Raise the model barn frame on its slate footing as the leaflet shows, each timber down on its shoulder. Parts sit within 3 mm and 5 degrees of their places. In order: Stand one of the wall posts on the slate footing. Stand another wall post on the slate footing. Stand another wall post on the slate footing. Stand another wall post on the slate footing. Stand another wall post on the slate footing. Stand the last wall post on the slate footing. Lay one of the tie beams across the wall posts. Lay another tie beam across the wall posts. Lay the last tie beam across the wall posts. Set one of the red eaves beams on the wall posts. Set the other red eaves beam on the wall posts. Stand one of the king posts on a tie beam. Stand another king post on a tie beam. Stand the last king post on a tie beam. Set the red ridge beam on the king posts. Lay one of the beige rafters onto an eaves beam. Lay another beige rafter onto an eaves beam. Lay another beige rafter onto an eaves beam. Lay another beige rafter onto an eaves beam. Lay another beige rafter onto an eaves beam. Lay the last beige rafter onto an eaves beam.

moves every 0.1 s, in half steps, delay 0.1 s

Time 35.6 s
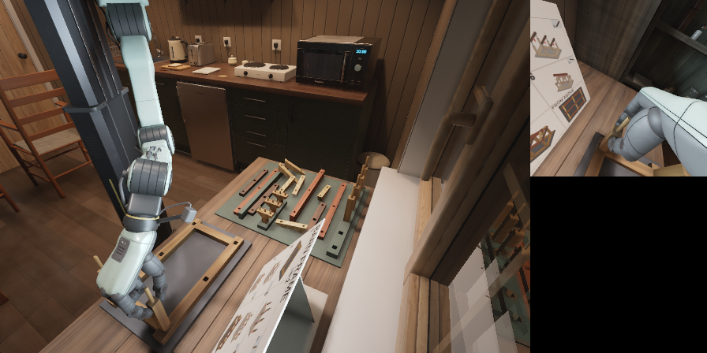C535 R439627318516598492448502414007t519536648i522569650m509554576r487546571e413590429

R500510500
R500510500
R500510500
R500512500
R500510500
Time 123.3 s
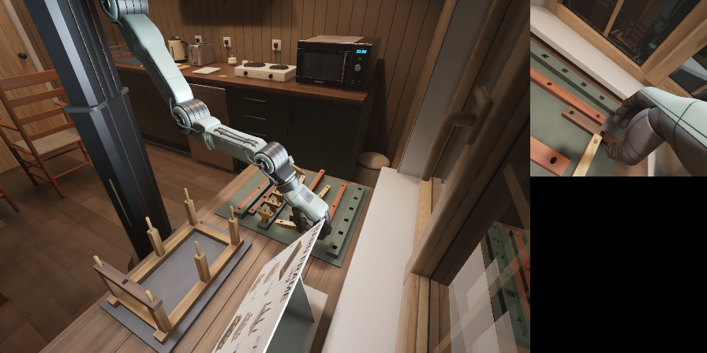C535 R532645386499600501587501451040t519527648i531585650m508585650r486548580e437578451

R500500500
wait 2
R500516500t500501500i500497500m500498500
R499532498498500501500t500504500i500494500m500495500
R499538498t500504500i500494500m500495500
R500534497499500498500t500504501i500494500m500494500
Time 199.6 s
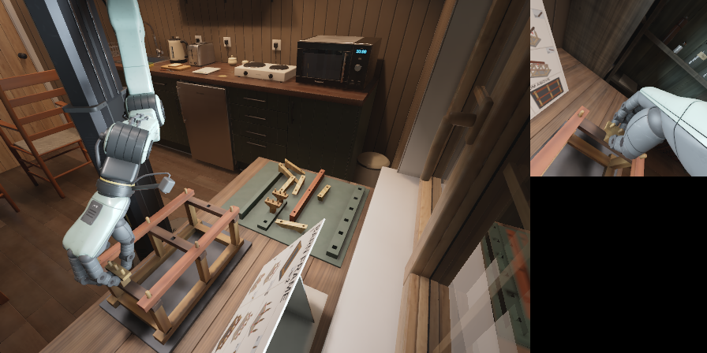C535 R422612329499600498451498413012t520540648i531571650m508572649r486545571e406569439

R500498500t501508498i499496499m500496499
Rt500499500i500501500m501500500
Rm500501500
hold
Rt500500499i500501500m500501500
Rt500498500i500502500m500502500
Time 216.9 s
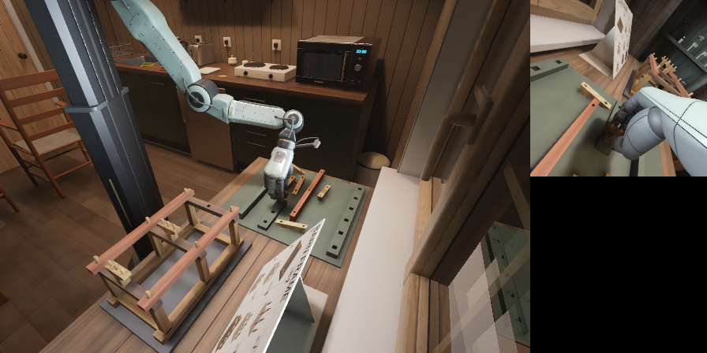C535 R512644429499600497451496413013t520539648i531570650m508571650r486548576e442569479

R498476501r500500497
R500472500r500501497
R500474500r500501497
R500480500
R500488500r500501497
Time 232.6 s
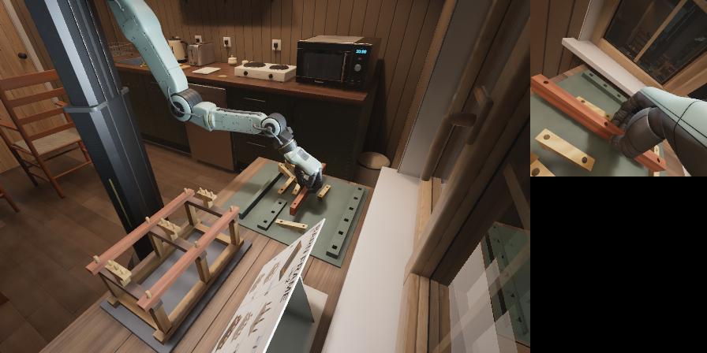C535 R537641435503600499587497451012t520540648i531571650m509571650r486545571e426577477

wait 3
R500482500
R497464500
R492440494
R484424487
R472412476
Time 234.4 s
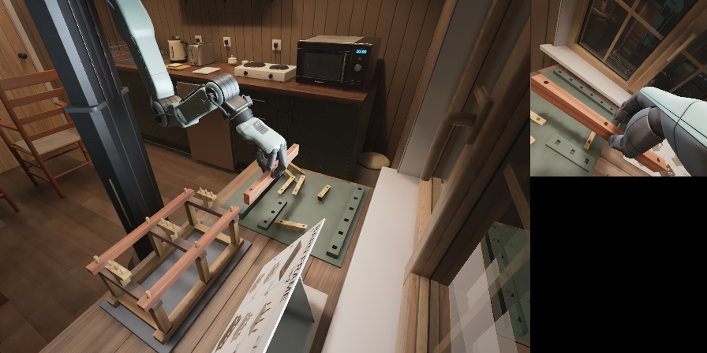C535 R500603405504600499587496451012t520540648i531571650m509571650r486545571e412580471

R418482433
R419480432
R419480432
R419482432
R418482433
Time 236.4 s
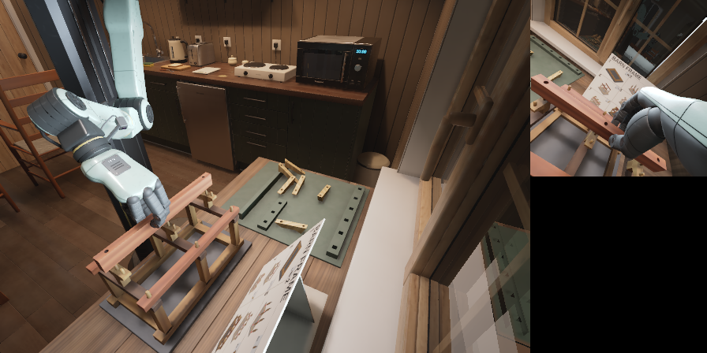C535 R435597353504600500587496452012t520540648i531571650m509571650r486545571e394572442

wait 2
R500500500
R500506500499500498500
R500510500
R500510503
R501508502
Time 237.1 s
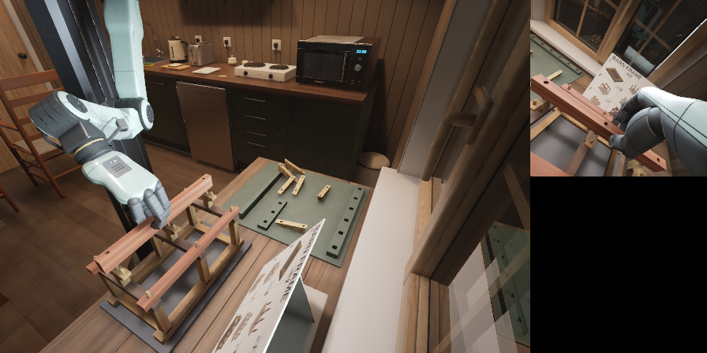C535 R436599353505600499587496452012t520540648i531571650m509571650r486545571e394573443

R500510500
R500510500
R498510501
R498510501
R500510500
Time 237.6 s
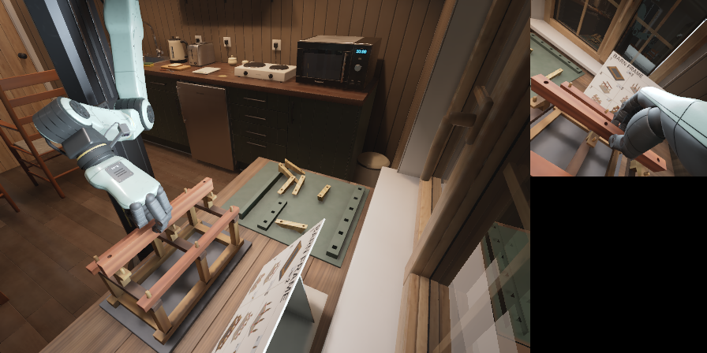C535 R435602353505600499587496452012t520540648i531571650m509571650r486545571e394573444

R500510500
hold
R500498500
hold
R502500499
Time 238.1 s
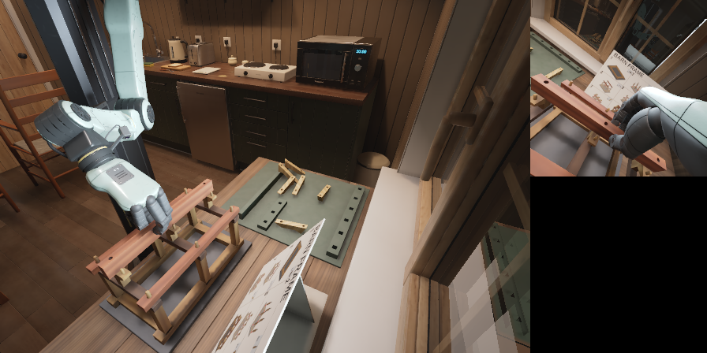C535 R435603353505600499587496452012t520540648i531571650m509571650r486545571e394573444

hold
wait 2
Rt503524491i498488496m498487494
R500498500t501508498i499496499m499495499
Rt500499500i500501500m501500500
Rm501501500
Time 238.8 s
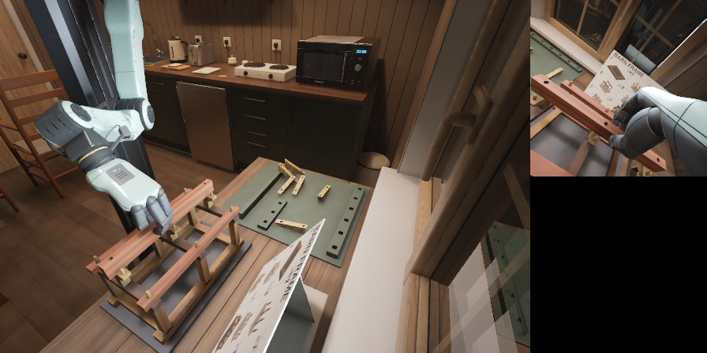C535 R436602353505600499587496452013t520539649i531572650m509572650r486545571e394573444

Ri500501500
Rt500500499i500501500m500501500
Rt500498500i500503500m500503500
Rt500494500i500507500m499508499r500501503
R498492501t500491500i500509500m499510499r500501505
R501482502t500493500m499507500r500501505
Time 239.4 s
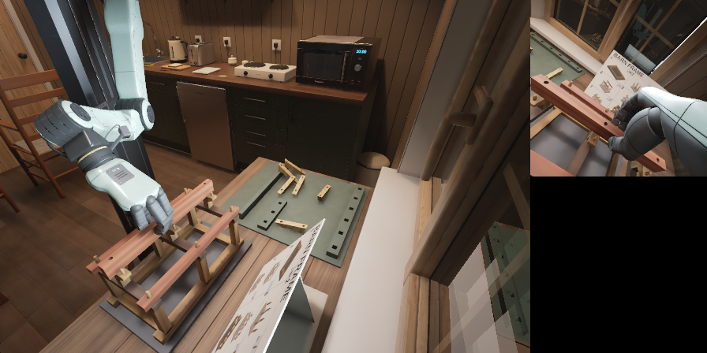C535 R436602353505600499587496452025t520534648i531578650m509578650r486546573e394573444

R504468502500502500500r500502505
R510460505502504499500
R532458520502512499500r500501503
R557464533504520499500
R572484542504528499500
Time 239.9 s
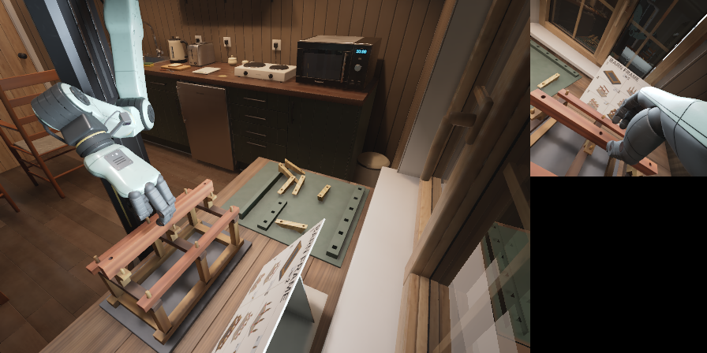C535 R441593355506600500584495446035t520529648i531583650m509583650r486548579e397574445

R574502542503534497500
R573516543505536496500m499500500
R572520542505534496500
R570524540503534495500
R570528540503536495500
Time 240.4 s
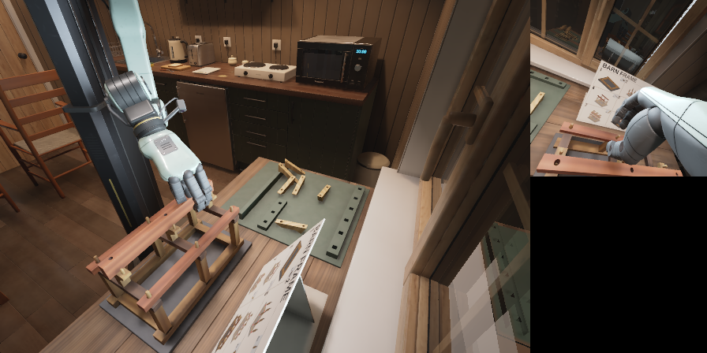C535 R461595367508600502562496422035t520529648i531583650m508583650r486548580e404578458

R569530541503536495500
R569530541502536496500t500501500
R569530541502536496500
R570528540502536493500
R569530539502534493500
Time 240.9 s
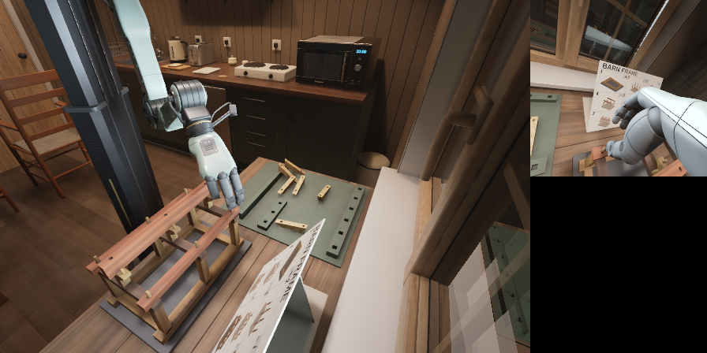C535 R480603378513599501532496405035t520529648i531583650m508583650r486548580e409580467

R569532541500534494500
R569532541500536494500
R568534540500536494500
R566538538500536494500
R566542538500536494500
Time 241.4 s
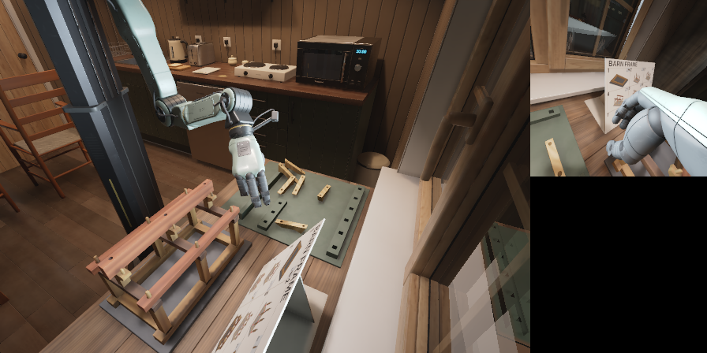C535 R499612389518598496498496400035t520530648i531583650m508583650r486548580e419578471

R562546537500536494500
R558552535499536493500
R551558530499534493500
R544562528499532496500
R534568521499524496500
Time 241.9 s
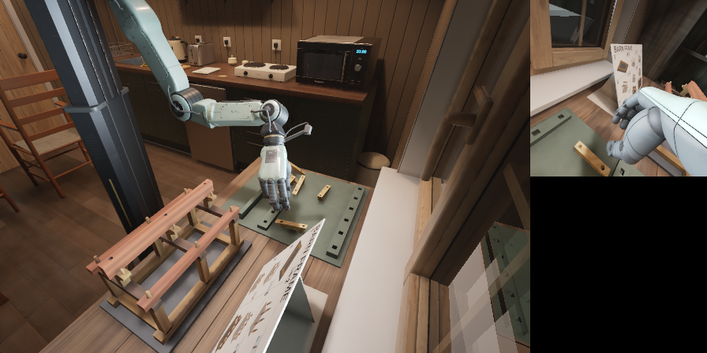C535 R514625397521597490468497405035t520530648i531583650m508583650r486548580e431574471

R523570515499516496500
R511558507500510497500
R504538502500504500500
R498520501
hold
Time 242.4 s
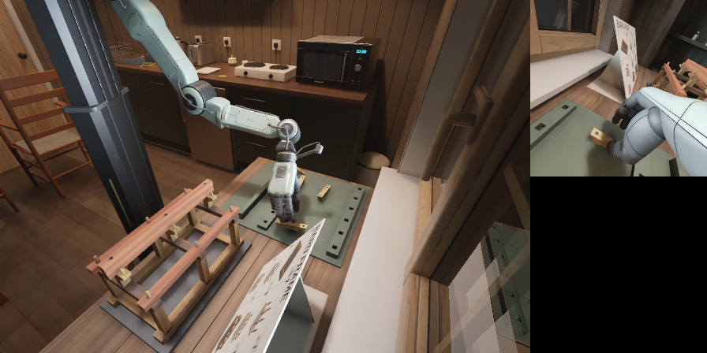C535 R520642400521597486454497411035t520530648i531583650m508583650r486548580e441568470

hold
hold
hold
R502516499t500502500i499496500m500497500
R502532499502500499500t500504500i499494500m500495500
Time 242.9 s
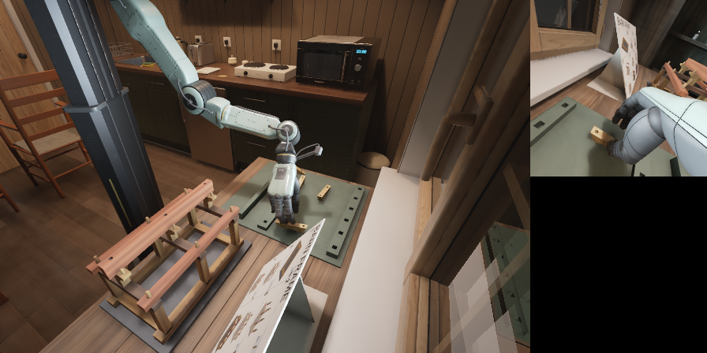C535 R520643400521597486455497411034t520530648i531582650m508583650r486548580e442568470

R500542500i500494500m500495500
R500540500t499503500i500494500m500495500
R500530500t499503500i500494500m500495500
R498520501t500503500i500494500m500495500
Rt500503501i500494500m500495500
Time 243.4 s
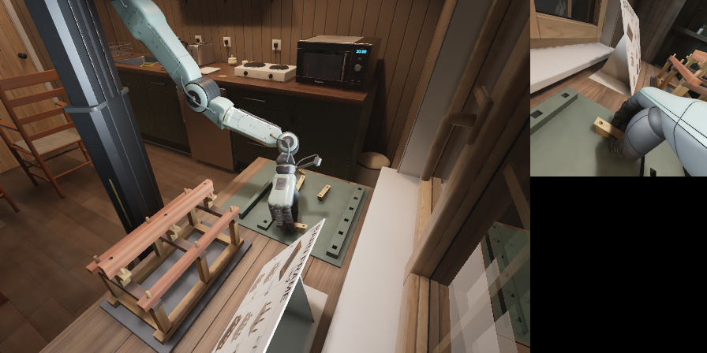C535 R520653400522597486455498411019t519535648i531572650m508574650r486548580e445565468

R500502500t500503501i500494500m500495500
Rt500499500m500495500
R500500500t500505499i499497499m500498499
Rt501515496i499494497m500496497r500501497
Rt502524493i498491496m500493496r500500496
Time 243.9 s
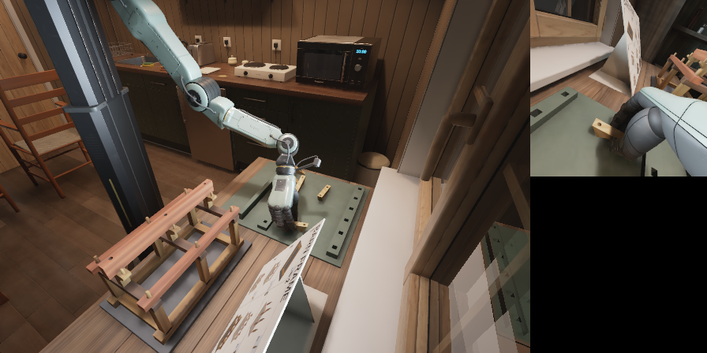C535 R520653400522597486455498411014t519536649i531568650m508571650r486548579e445565468

R500492500t503525492i498489496m500490496
R500482500i498488496m499489496r500500497
R500472500m499489495r500500497
R500466500i498487495r500500497
R500470500r500501497
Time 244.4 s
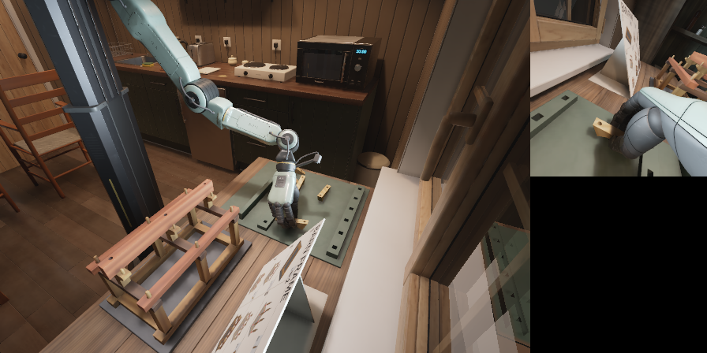C535 R520648400522597486455498411012t519538649i531568650m508570650r486548574e444566469

R500476500t503524492r500501497
R500488500
R500496500i497488496r500501497
hold
hold
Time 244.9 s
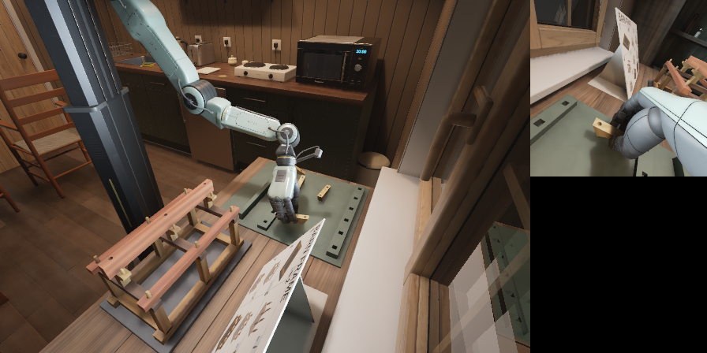C535 R520644400522597486455498411012t519538649i531568650m508570650r486550569e442568470

Rr500497500
hold
Rr500498501
Rr500498502
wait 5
R500484500
R499464498
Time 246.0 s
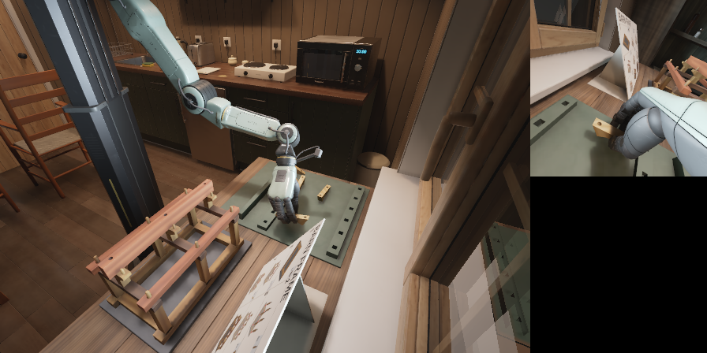C535 R520643400522597486455498411012t519538649i531568650m508570650r486546571e441568470

R495440497499500498500
R488420495499500496500
R481408490498502494500
R471406485496502493500
R459410477496502493500
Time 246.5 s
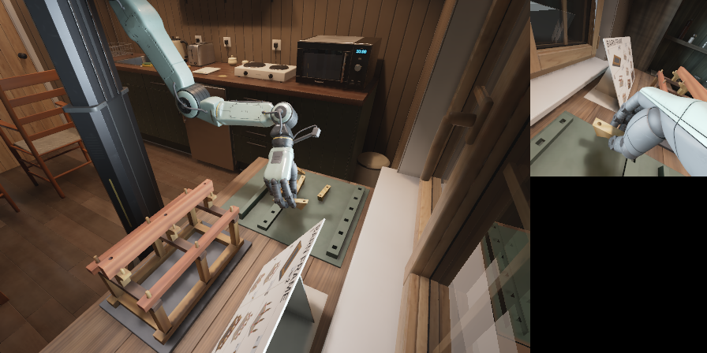C535 R516621398526595484454498411012t519538649i531568650m508570650r486546571e433573472

R449414470496502493500
R435422463495504491500
R426434458497504490500
R419448453498504491500
R413458450496504493500
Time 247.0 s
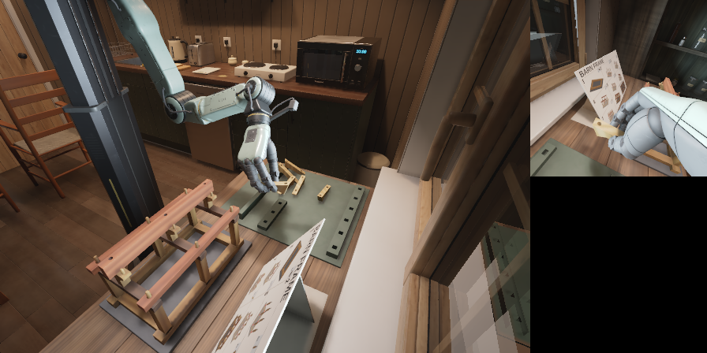C535 R498601387534592481451500413012t519538649i531568650m508570650r486546571e422578471

R409468448495502491500
R408474447495502491500
R408478447494504492500
R408480447494504492500
R408482447495504491500
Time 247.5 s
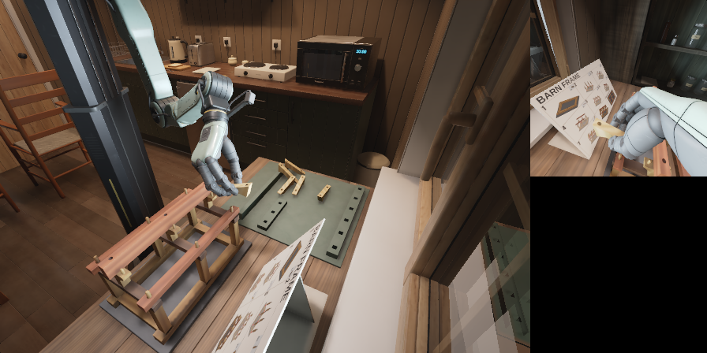C535 R473594373541588476449500414012t519538649i531568650m508570650r486546571e408581471

R408482447495504491500
R406480448495504491500
R406480448495504491500
R406482448494504492500
R408482447494504492500
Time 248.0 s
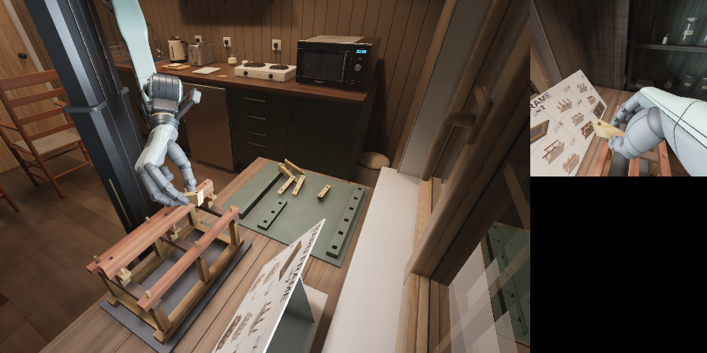C535 R450589360547584472447501415012t519538649i531568650m508570650r486546571e401582471

R408482447494504492500
R407486445495504491500
R406496448495504491500
R407506448494504492500
R412526451495502494500
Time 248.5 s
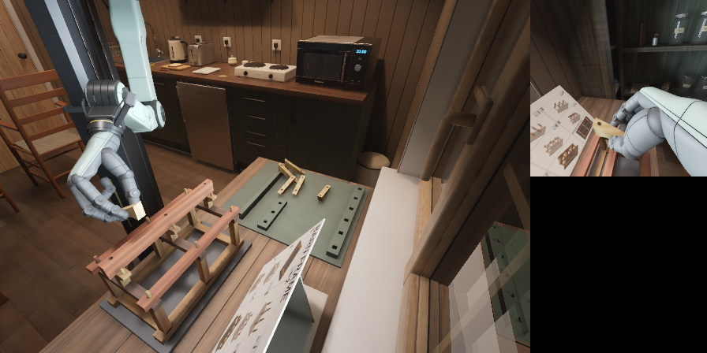C535 R422586343554577466445502416012t519538649i531568650m508570650r486546571e393582466

R420544455495502494500
R445562468
R473574484
R492562494
R500542500
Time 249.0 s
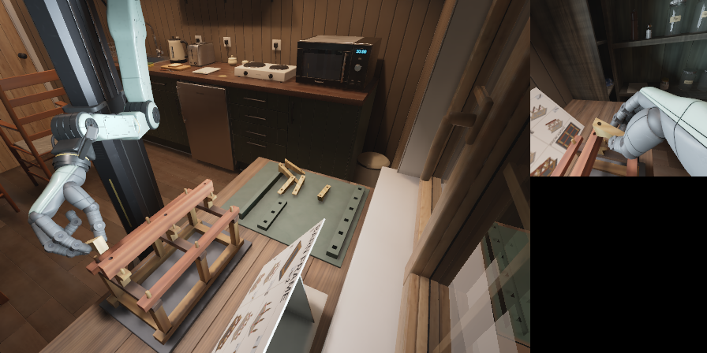C535 R409600335556575465445502417012t519538649i531568650m508570650r486546571e389582466

R503522503500502500500
hold
hold
hold
hold
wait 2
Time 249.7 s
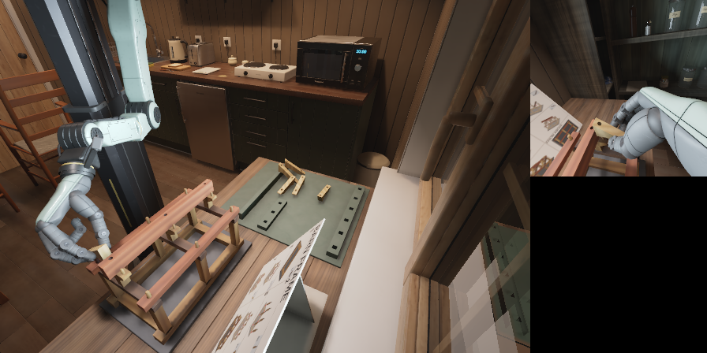C535 R409604336556575464444502417012t519538649i531568650m508570650r486546571e389582467

hold
R503500497497498500500
R505502496
R502506499
R500508500
R500510500
R500510500
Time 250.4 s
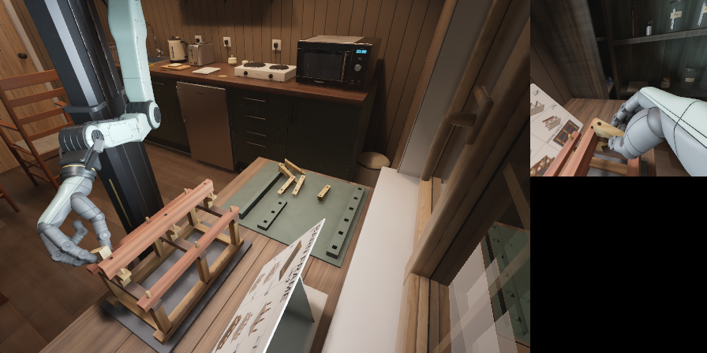C535 R410605335556574464445501417012t519538649i531568650m508570650r486546571e389582468

R500510500
R500512500
R500512500
R501510502
R500510500
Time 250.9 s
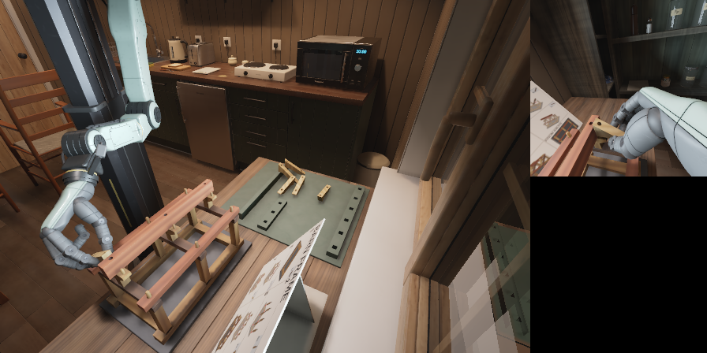C535 R410608335556574464445501417012t519538649i531568650m508570649r486546571e389583468

R500510500
R500510500
R500508500
R500500500500500500500
hold
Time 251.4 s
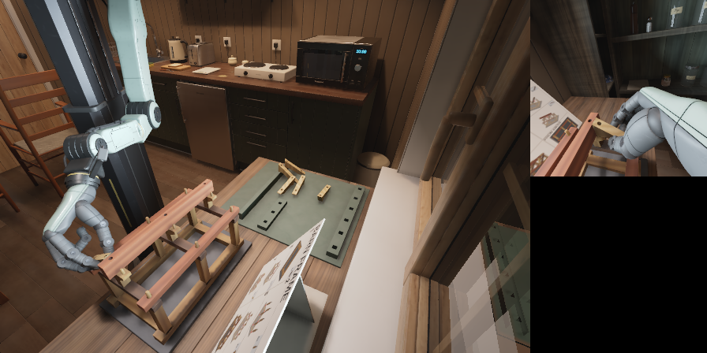C535 R410610335556574463445500417012t520538649i531568650m508570649r486546571e389583468

hold
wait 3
Rt503523493
R501500502t501511497i499494498m500495498
R501498502t500500499i500501500m500500501
Rt500499500m500501500
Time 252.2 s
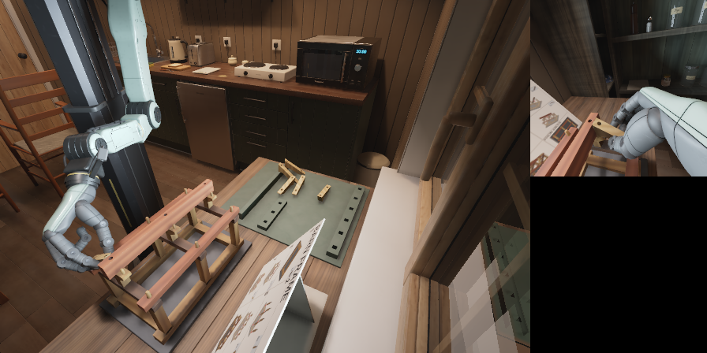C535 R410610335556574463445500417013t519537649i531568651m509570650r486546571e389583468

Ri500501500
Rt501500500i500501500m500501499
Rt500499500i500502500m500502500
Rt500496500i500505500m500506500r500500501
Rt500493499i499511499m500508500r500501505
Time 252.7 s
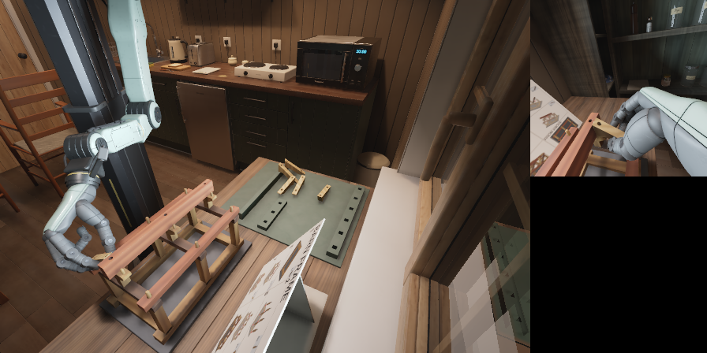C535 R410610335556574463445500417018t519535649i531571651m508573650r486546571e389583468

Rt500493499i499511499m500509500r500501505
R498498501t500497500r500502505
R493492504i500503500r500502504
R486484509
R483478511t500501500r500501502
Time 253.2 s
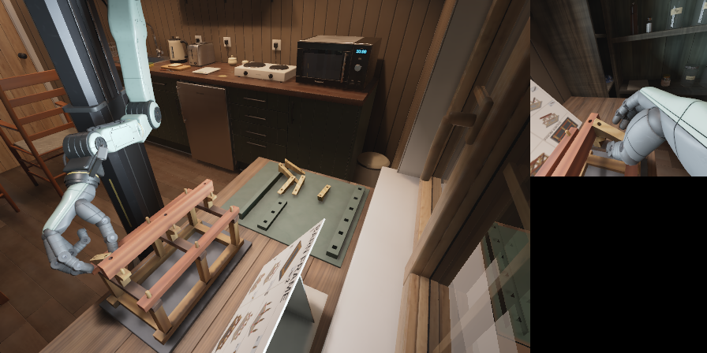C535 R409609336556574463445500417035t519528649i531583650m509583650r486548578e389583469

R483476511
R483476511
R482478513
R483480511
R488480507
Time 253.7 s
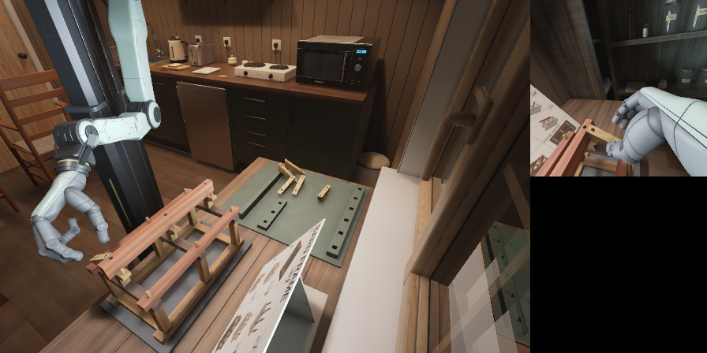C535 R405603339556574463445500417035t519529649i531583650m509583650r486549579e388583471

R493474504
R503464503
R520452512500496500500
R540446526501494502500
R562456542503490503500
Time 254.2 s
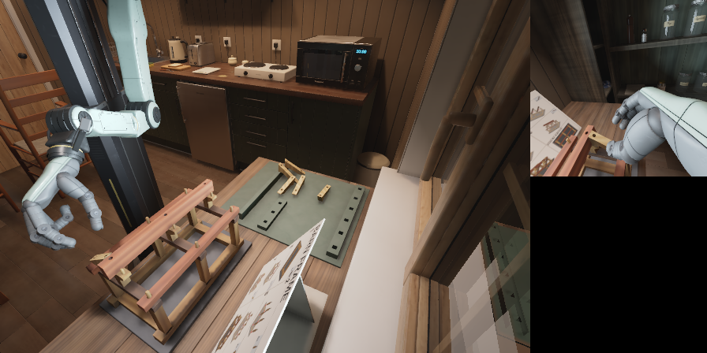C535 R406592342556574464446500416035t519529649i531583650m509583650r486549579e388583470

R579472554503484503500
R587488557504478505500
R587500557504474507500
R587508557502472506500
R589512556502472506500
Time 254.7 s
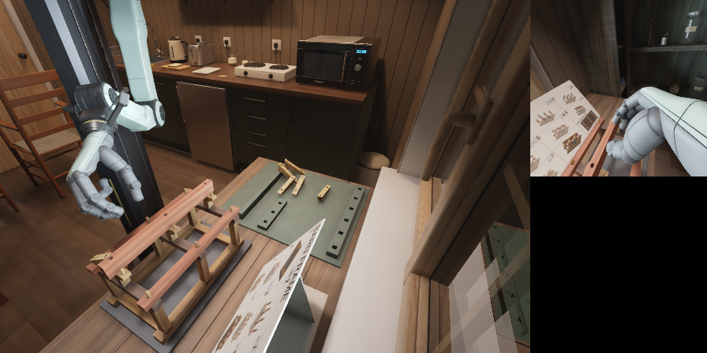C535 R425587355557578474459500409035t519529649i531583650m509583650r486549579e391584475

R587514557502472506500
R587514557502472506500
R587516557501472507500
R587516557501472507500
R587516557501472507500
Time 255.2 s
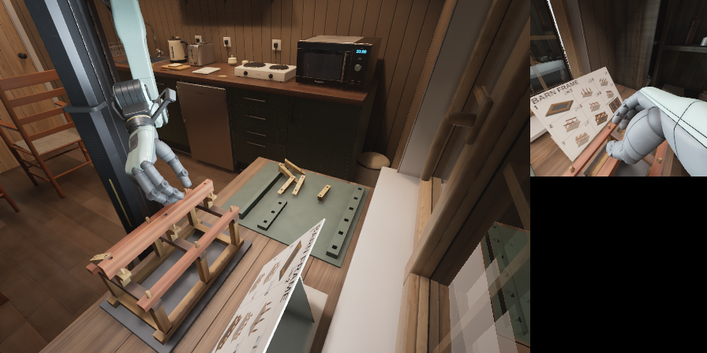C535 R452592373556583491486499401035t519529649i531583650m509583650r486549579e393585481

R589514556501472507500
R589514556501472507500
R587514557500474506500
R587516557500474506500
R589516559500472506500
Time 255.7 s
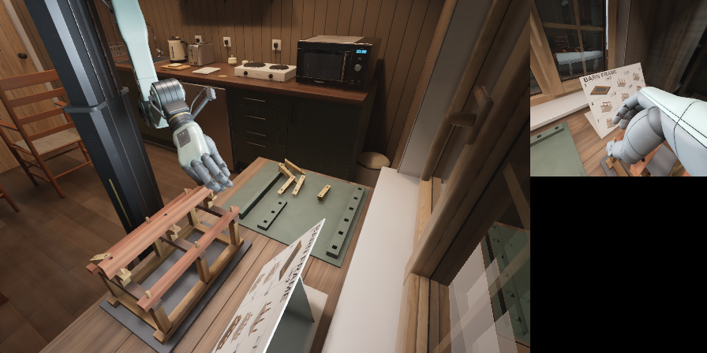C535 R476596389550587505511499401035t519529649i531583650m509583650r486549579e396584481

R590514557498472507500
R590514557498474507500
R587516557498474507500
R587514557497472505500
R589514559497472505500
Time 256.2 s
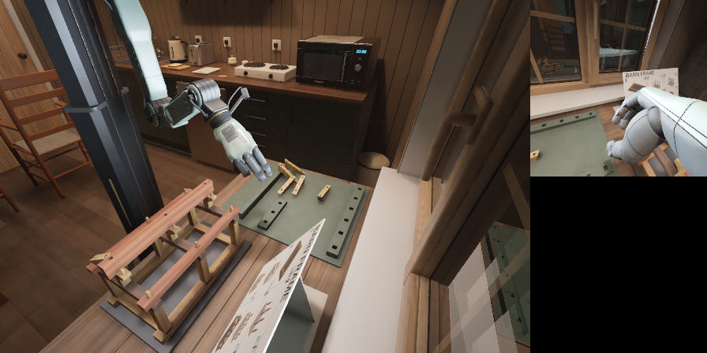C535 R500601406540590514536498407035t519529649i531583650m509583650r486549579e404583478

R590514557497474505500
R590516557497474505500
R590516557497474505500
R589518559495474504500
R587522557495472504500
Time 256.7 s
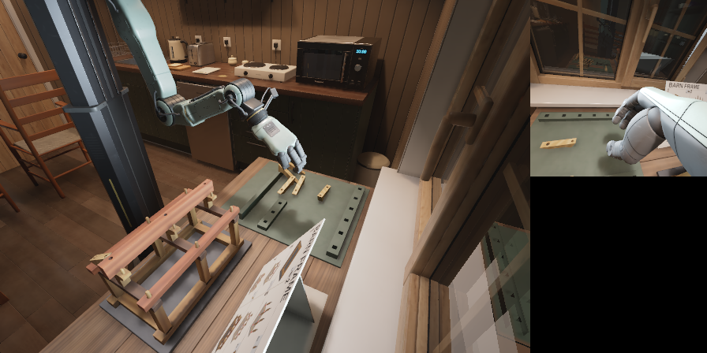C535 R525605422530593520559498419035t519529649i531583650m509583650r486549579e417580475

R583530555495474504500
R582540554494474502500
R577554551494474502500
R569566544494474502500
R557578536496478501500
